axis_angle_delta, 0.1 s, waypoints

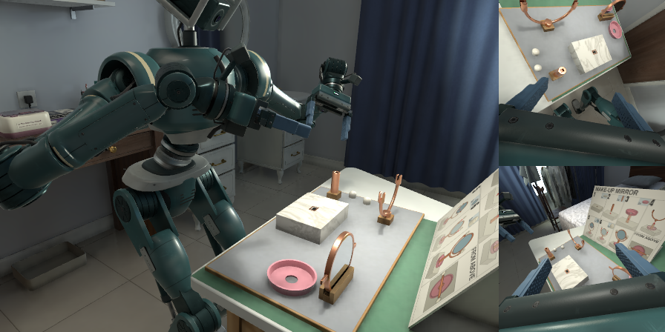R 439 -163 289, 51 78 -36, 85 -53 5, 110. L 357 205 199, 24 -62 -75, -60 -70 38, 110. Base. Camera 755 -698 429, -56 75 -34, 80 60 1

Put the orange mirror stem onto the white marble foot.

right position: 0.0 0.0 0.0; rotation: 0.74 0.03 0.68 0.1
left position: 0.7 -1.0 -1.8; rotation: 0.83 0.33 0.46 4.5
base: -0.1 0.0 0.0
